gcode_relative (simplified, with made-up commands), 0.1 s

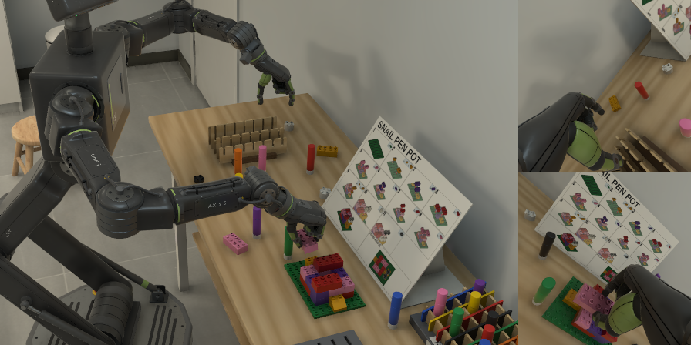R 587 -305 127, 11 5 -99, 90 41 12, 15, tips 15 26 124, 15 68 125, 7 45 62, -10 43 56, -22 42 51. L 500 280 183, -1 0 -100, -100 1 1, 50, tips 15 -3 125, 15 -92 125, 7 -44 74, -10 -41 66, -21 -39 60. Base. Camera 511 -1603 1143, -3 84 -54, 100 4 2

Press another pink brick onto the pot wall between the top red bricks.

T1 G91 G1 X3.6 Y-11.1 Z-8.3 A0.0 B-0.2 C-0.7 S0.2
